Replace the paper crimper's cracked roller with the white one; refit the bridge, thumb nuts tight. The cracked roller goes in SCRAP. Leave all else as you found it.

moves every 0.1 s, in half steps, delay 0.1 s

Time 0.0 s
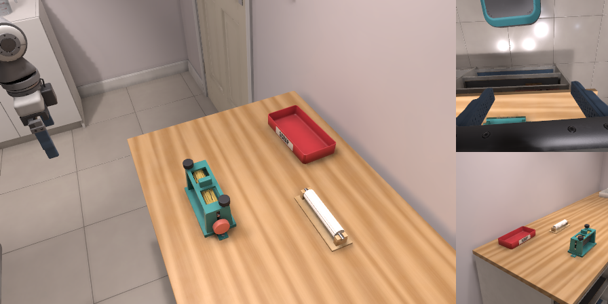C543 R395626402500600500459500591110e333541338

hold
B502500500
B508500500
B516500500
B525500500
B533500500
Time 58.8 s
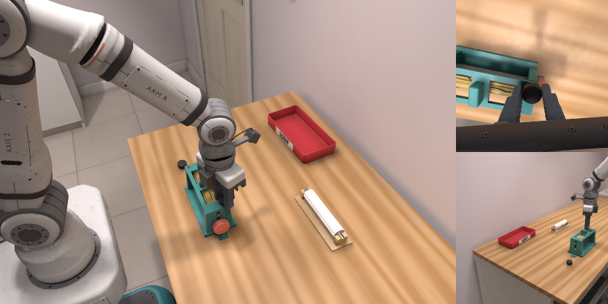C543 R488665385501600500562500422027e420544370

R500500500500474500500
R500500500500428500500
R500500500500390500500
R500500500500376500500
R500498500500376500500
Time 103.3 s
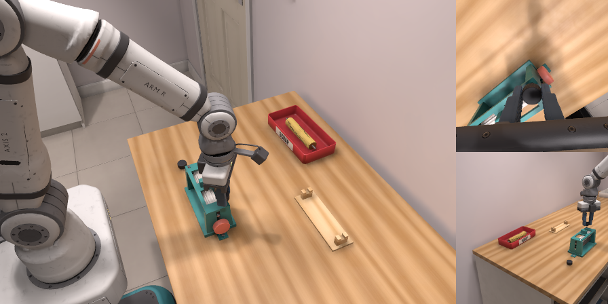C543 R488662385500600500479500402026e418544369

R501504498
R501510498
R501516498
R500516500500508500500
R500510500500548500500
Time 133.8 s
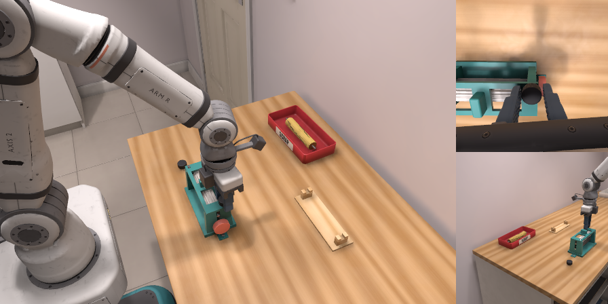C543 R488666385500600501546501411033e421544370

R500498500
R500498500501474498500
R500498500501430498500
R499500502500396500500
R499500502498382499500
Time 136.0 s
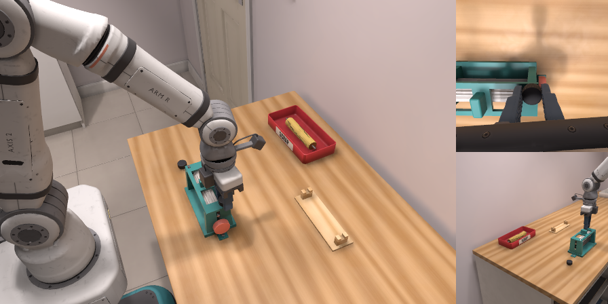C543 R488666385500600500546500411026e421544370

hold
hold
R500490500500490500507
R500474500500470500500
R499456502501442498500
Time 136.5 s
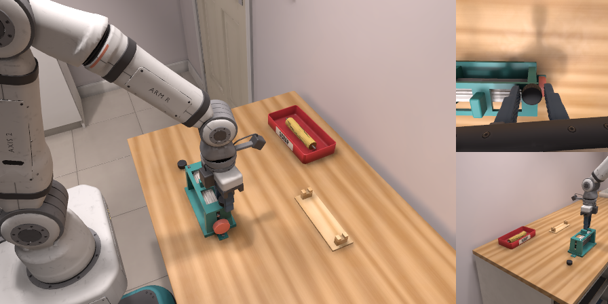C543 R488665385500600500548500412034e421544370

R494442508500414500500
R484446526500396500500
R470470550500388500500
R460492568500386500500
R455500574500386500500
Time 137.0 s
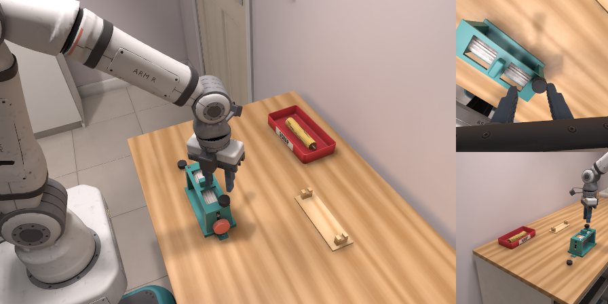C543 R485654390501600500594500467041e411542369

R454502576500388500500
R454502576502388501500
R454500576502388501500
R455500574502388501500
R454500576500388500500
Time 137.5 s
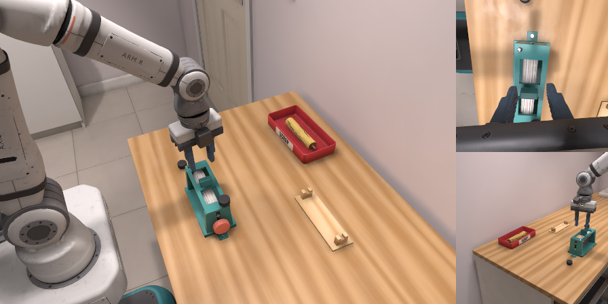C543 R474655409501600500580499560041e407542371

R456502577500388500500
R457502575500388500500
R458504571502390501500
R461512566502390501500
R466522557500388500500
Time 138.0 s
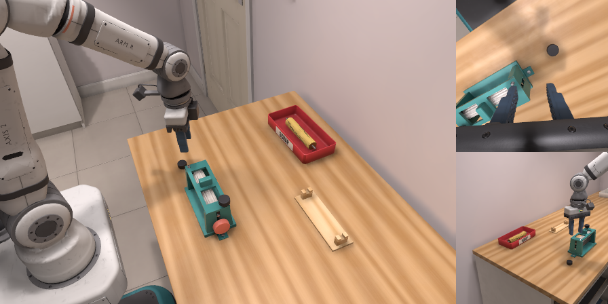C543 R462655428501600500495500600041e407542376

R473534547500388500500
R480546537500388500500
R485560524500388500500
R492572514500388500500
R496570505500402500500
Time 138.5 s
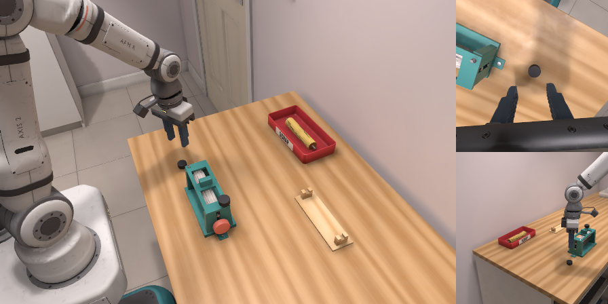C543 R456665439501600500415500552041e411544385

R499558502500422500500
R500536500500450500500
R500516500502476501500
hold
hold
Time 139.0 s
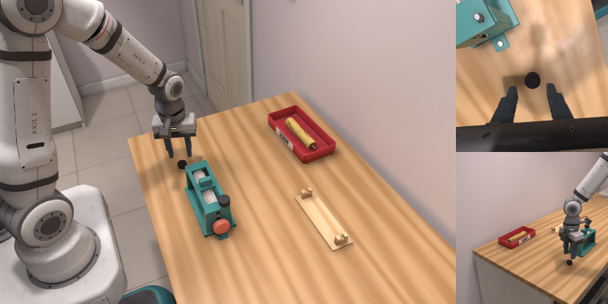C543 R455677440500600501400500496041e417547393

hold
R499510497
R499522497
R499536497498500499500
R501542498
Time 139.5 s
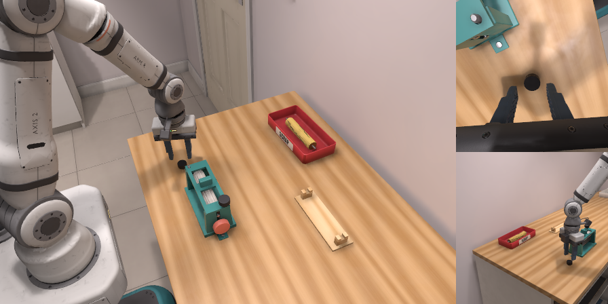C543 R455679440500600501400500496041e418548393

R499540497
R500530500
R500516500
hold
R500500500
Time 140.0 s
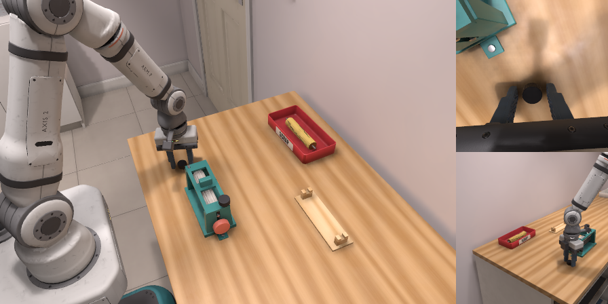C543 R455687439500600500400500496041e423551399

R500498500500500500460
hold
hold
R500500500
hold
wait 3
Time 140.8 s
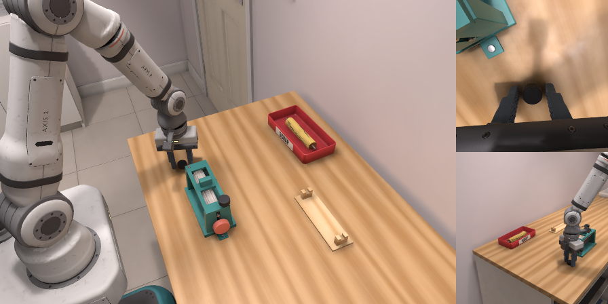C543 R455687439500600500400500496034e423551399

hold
hold
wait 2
R500484500500486500500
R500462500500468500500
R500426500500440500500
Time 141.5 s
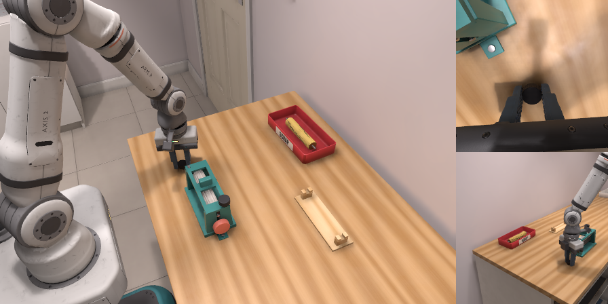C543 R455687439500600500400500493026e422551398

R501402498500416500500
R505392489500400500500
R508402475500394500500
R518424453500392500500
R528450431500390500500
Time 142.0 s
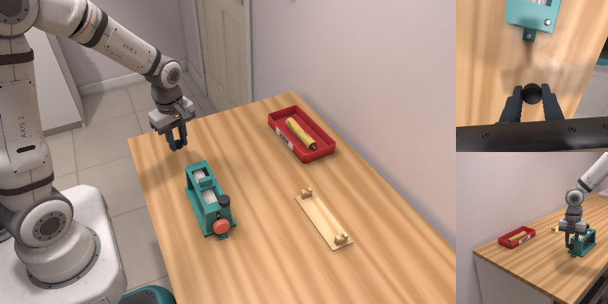C543 R456664437500600501429501430026e411544383

R536478411500392500500
R539498406498398499500
R528518431498418499500
R514528467499442497500
R506524492498470499500
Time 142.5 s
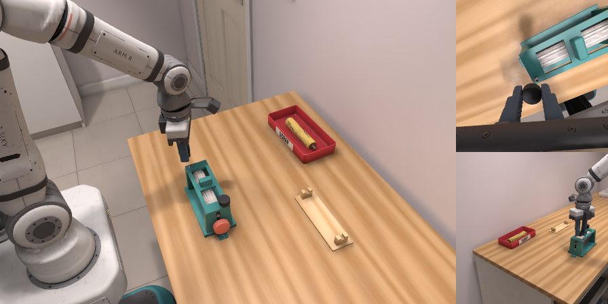C543 R464659418500600501507501400026e406542373

hold
R500502500500498500500
hold
hold
R500504500
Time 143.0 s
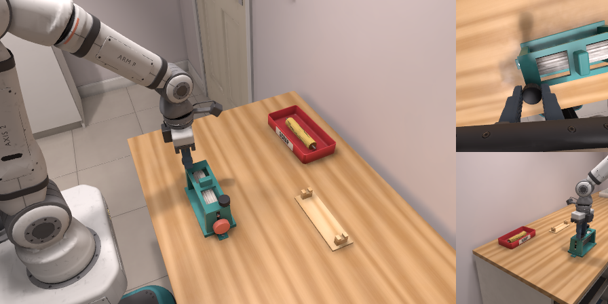C543 R464662417500600500521500402026e408542374

R500508500
R500514500
R500516500500508500500
R499510502500548500500
R498506499500592500500
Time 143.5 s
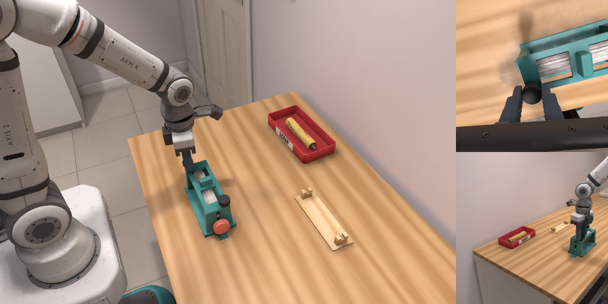C543 R464664417500600501517500401026e410542376

R498506499500618500500
R497506501502626501500
R497506501502626501500
R499506502502626501500
R499506502502626501500
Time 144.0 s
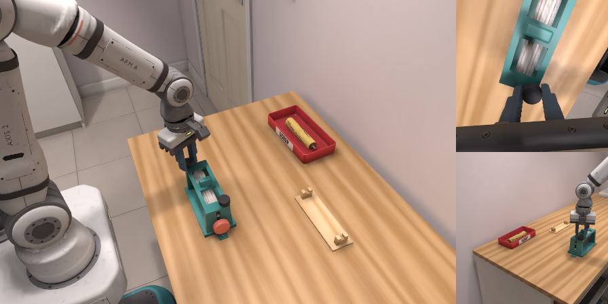C543 R464664417501600501425501433026e410542376

R499506502502626501500
R499506502502626501500
R499506502502626501500
R499506502502626501500
R501506503501626503500
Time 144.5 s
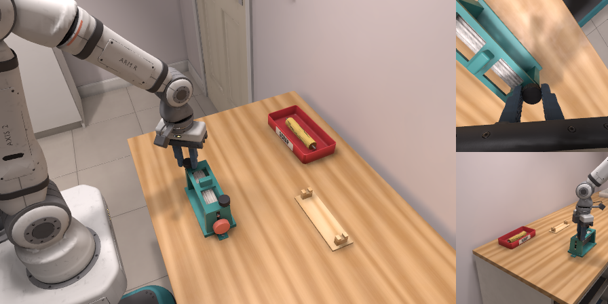C543 R464664417501600501406501534026e410542375

R501506503501626503500
R501506503502626501500
R502506501500626500500
R502506501502626501500
R502506501502626501500
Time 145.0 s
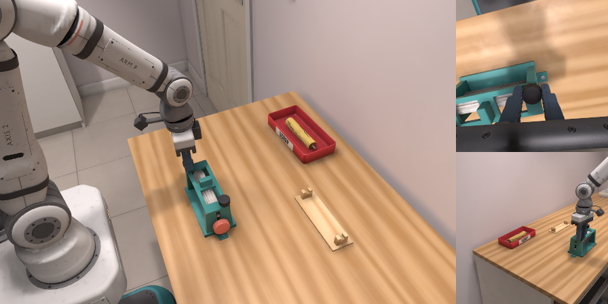C543 R464665417501600500486500599026e410542376

R502506501502626501500
R502506501502626501500
R502506501502626501500
R501506498500626500500
R501506498500626500500
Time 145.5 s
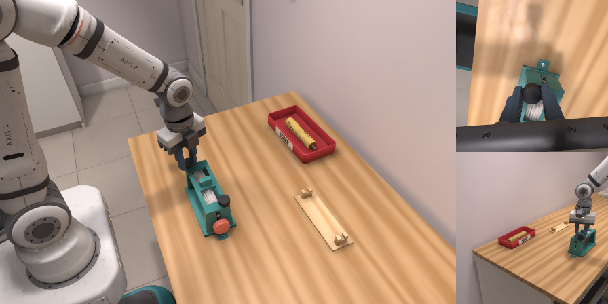C543 R464665417500600501580499560026e410542376

R501506498500626500500
R501506498500618500500
R501506498500578500500
hold
hold
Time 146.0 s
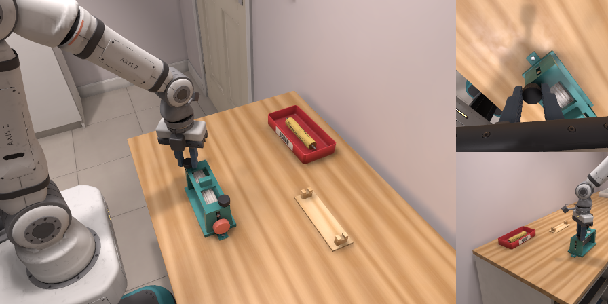C543 R464665417501600500597500477026e410542376

hold
R499506497500502500510
R499506497500502500507
hold
hold
R500500500
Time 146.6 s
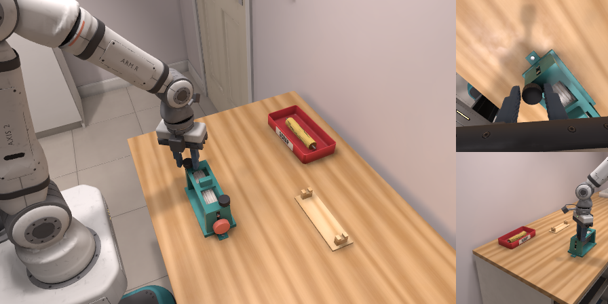C543 R464665417500600500597500475033e410543376

hold
R500498500500474500500
R502500501500428500500
R500500500500392500500
R500500500500378500500
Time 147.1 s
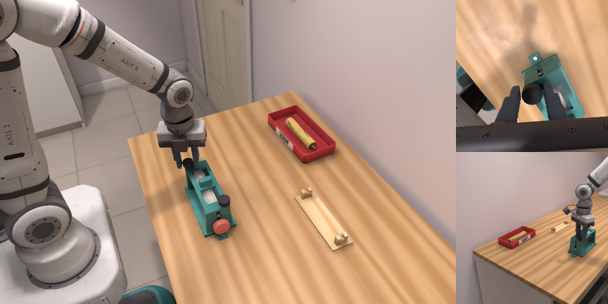C543 R464665417501600501600499506033e410543376

R500498500500376500500
R500498500500374500500
R500500500500374500500
R500500500500376500500
R500500500500376500500
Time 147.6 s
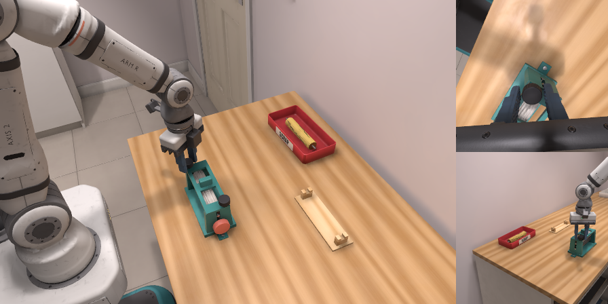C543 R464665417500600501542499591033e410543376

R500500500500376500500
R500500500500376500500
R500500500501376498500
R500500500501376498500
R498498499500376500500
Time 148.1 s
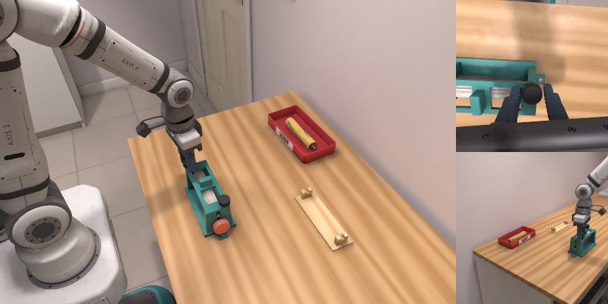C543 R464665417500600501440499580033e410543376

R500498500498376499500
R500500500498374499500
R500500500501374498500
R500500500500376500500
R500500500500376500500
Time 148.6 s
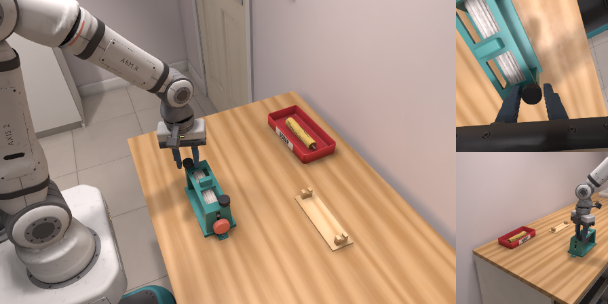C543 R464665417500600501401501485033e410543376

R500500500500376500500
R500498500501376498500
R500498500501376498500
R500500500500376500500
R500500500500376500500
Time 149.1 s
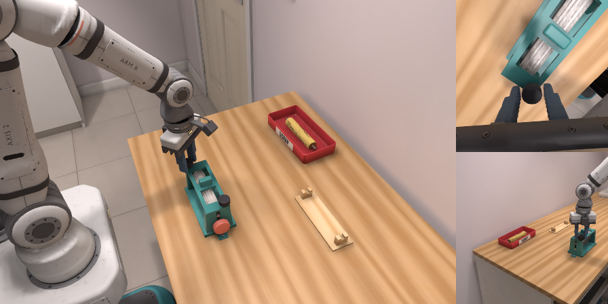C543 R464665417500600501466501406033e410542376

R500500500500402500467
R498498499501446498500
R500500500
hold
hold
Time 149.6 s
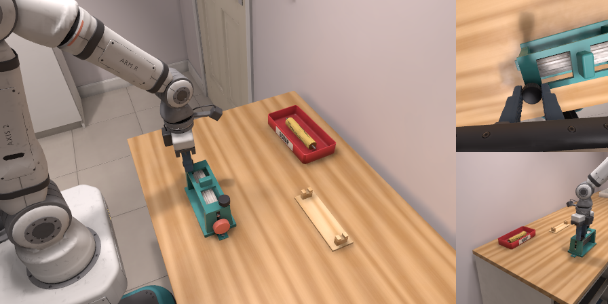C543 R464665417500600501521501402026e410542376

hold
R500500500500526500500
R500500500500572500500
R500500500500608500500
R500500500499622502500
R500500500499624502500
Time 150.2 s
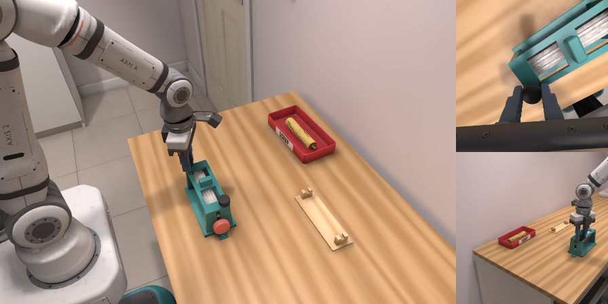C543 R464665417501600501480501402026e410542376

R500500500500624500500
R500500500500624500500
R500500500502626501500
R500500500502626501500
R500500500501624503500
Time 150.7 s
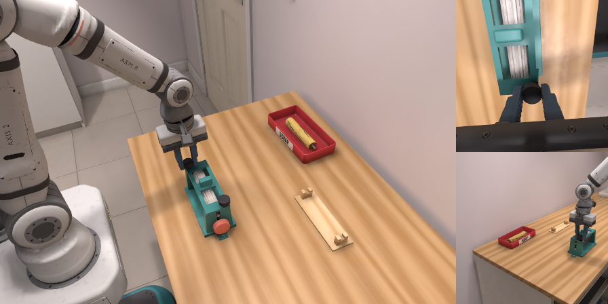C543 R464665417501600501404501471026e410542376

R500500500501624503500
R500500500500624500500
R500500500502626501500
R500500500502626501500
R500500500501624503500
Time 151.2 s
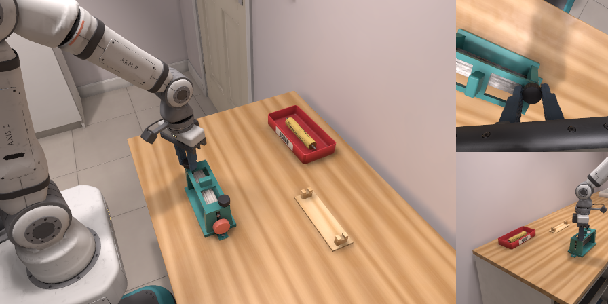C543 R464665417501600501429500571026e410542376

R500500500501624503500
R500500500502624501500
R500500500502624501500
R500500500502624501500
R500500500502626501500
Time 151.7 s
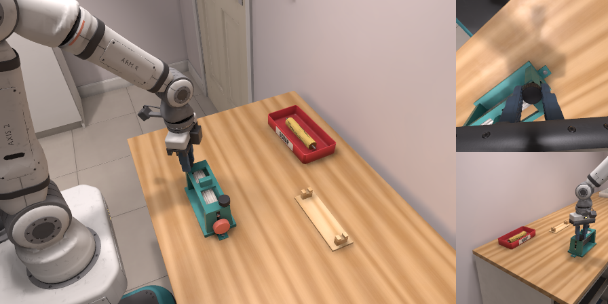C543 R464665417500600500528500596026e410543376

R500500500502626501500
R500500500502624501500
R500500500502624501500
R500500500500624500500
R500500500500600500500
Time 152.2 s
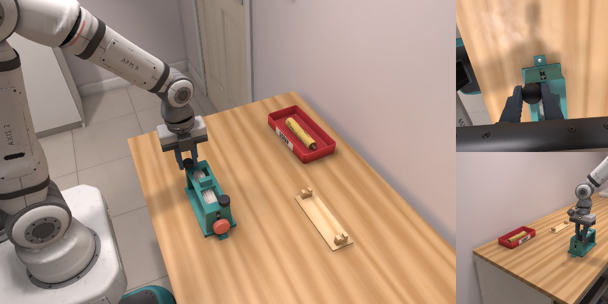C543 R464665417500600500598500520026e410543376

R500500500500554500500
hold
hold
hold
R500500500500500500510
R500500500500500500508
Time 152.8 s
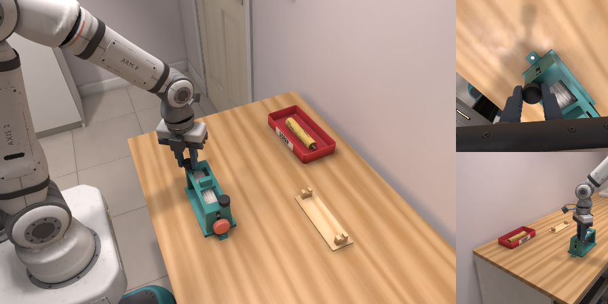C543 R464665417500600500597500475026e410543376

hold
hold
R500500500500474500500
R500500500501428498500
R500500500501392498500
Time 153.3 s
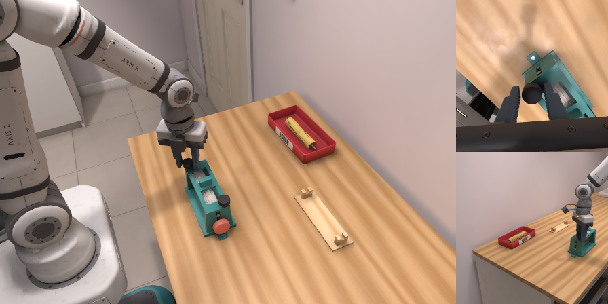C543 R464665417500600500599500486034e410543376

R500500500500378500500
R500500500500376500500
R500500500500374500500
R500498500500374500500
R500498500500376500500
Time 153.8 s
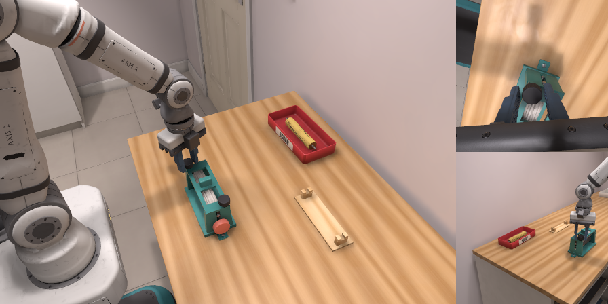C543 R464665417500600501561499580034e410543376

R500500500500376500500
R500500500501376498500
R500500500499376497500
R500500500498376499500
R500500500500376500500
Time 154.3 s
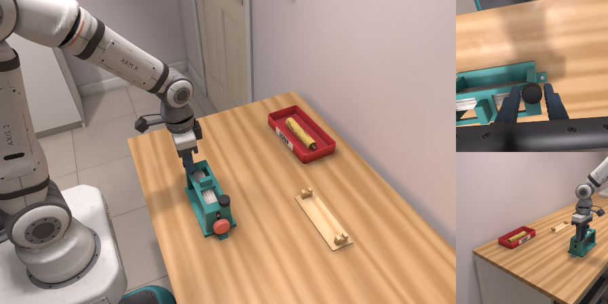C543 R464665417501600501459500591034e410542376

R500500500500376500500
R500500500500376500500
R500500500498374499500
R500500500500374500500
R498498499500376500500
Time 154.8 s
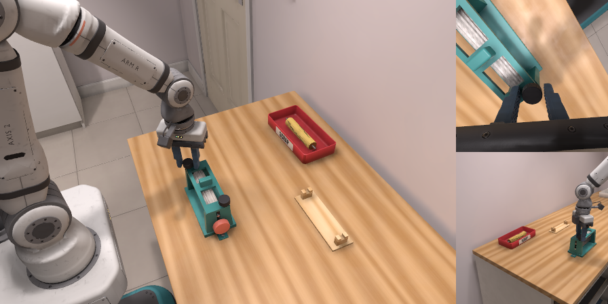C543 R464665417500600500400500507034e410543376

R498498499501376498500
R500500500501376498500
R500500500500376500500
R502500501500376500500
R500500500500376500500
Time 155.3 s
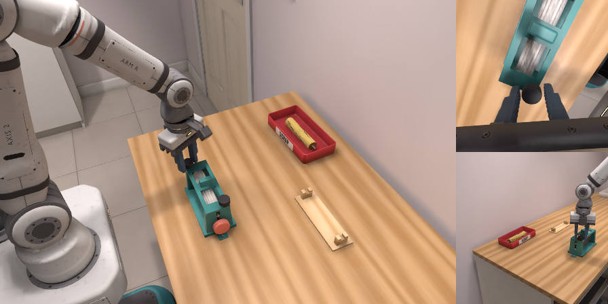C543 R464665417500600501446501416034e410543376

R500500500501376498500
R500500500501400498467
R500500500500446500500
hold
hold
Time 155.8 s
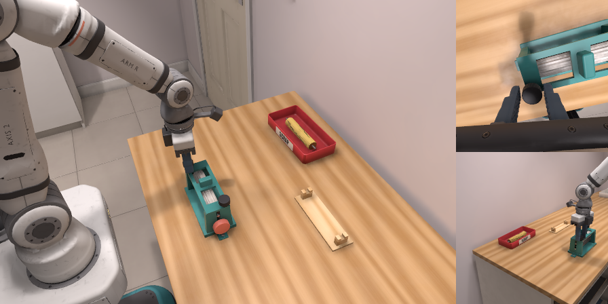C543 R464665417500600501521501402028e410543376

hold
hold
R500500500500526500500
R500500500500572500500
R500500500500608500500
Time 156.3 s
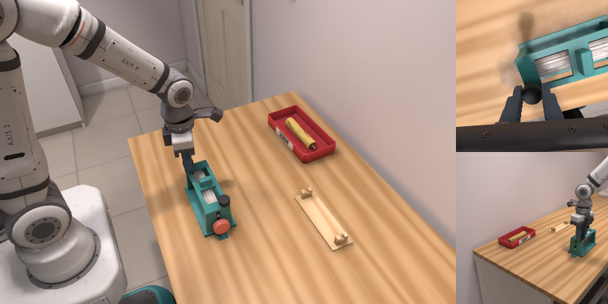C543 R464665417500600501509501400026e410543376

R500500500500622500500
R500500500500624500500
R500500500500624500500
R500500500500624500500
R500500500500624500500
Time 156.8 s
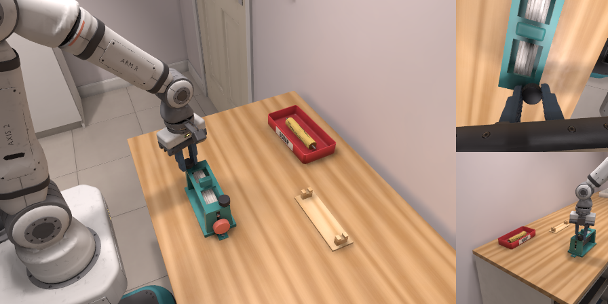C543 R464665417501600501418501442026e410543376

R500500500500626500500
R500500500502626501500
R500500500502624501500
R500500500502624501500
R500500500501624503500
